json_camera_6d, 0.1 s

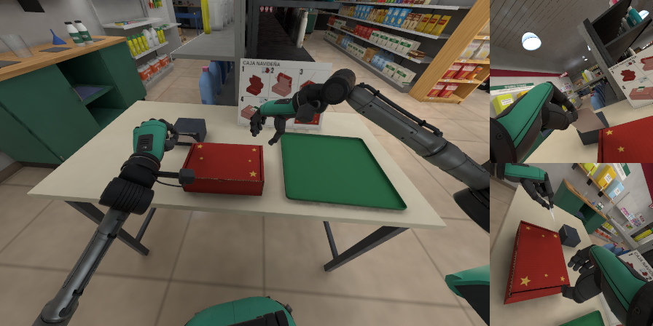R 56 -79 486, -18 61 77, -80 -54 24, 40, tips 15 20 124, 21 75 125, 4 74 125, -12 75 122, -28 77 109. L -198 -80 463, 3 -19 98, 12 98 18, 0, tips 15 -41 124, 17 -51 125, 6 -45 63, -10 -43 56, -22 -42 51. Base. Camera 1265, 3 -70 -71
{"right": {"position": [0.056, -0.079, 0.486], "rotation": [-0.568, 0.579, -0.585, -0.804, -0.542, 0.244], "gripper": 0.040, "thumb": [0.015, 0.020, 0.124], "index": [0.021, 0.075, 0.125], "middle": [0.004, 0.074, 0.125], "ring": [-0.012, 0.075, 0.122], "little": [-0.028, 0.077, 0.109]}, "left": {"position": [-0.198, -0.080, 0.463], "rotation": [0.992, -0.110, -0.056, 0.119, 0.976, 0.182], "gripper": 0.000, "thumb": [0.015, -0.041, 0.124], "index": [0.017, -0.051, 0.125], "middle": [0.006, -0.045, 0.063], "ring": [-0.010, -0.043, 0.056], "little": [-0.022, -0.042, 0.051]}, "base": [0.000, 0.000, 0.000]}

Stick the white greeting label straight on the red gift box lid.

{"right": {"position": [0.056, -0.079, 0.486], "rotation": [-0.568, 0.579, -0.585, -0.804, -0.542, 0.244], "gripper": 0.040, "thumb": [0.015, 0.020, 0.124], "index": [0.021, 0.075, 0.125], "middle": [0.004, 0.074, 0.125], "ring": [-0.013, 0.074, 0.122], "little": [-0.028, 0.078, 0.109]}, "left": {"position": [-0.155, -0.078, 0.464], "rotation": [0.992, -0.108, -0.060, 0.118, 0.971, 0.207], "gripper": 0.000, "thumb": [0.018, -0.054, 0.120], "index": [0.020, -0.038, 0.120], "middle": [0.006, -0.045, 0.063], "ring": [-0.010, -0.043, 0.056], "little": [-0.021, -0.042, 0.051]}, "base": [0.000, 0.000, 0.000]}
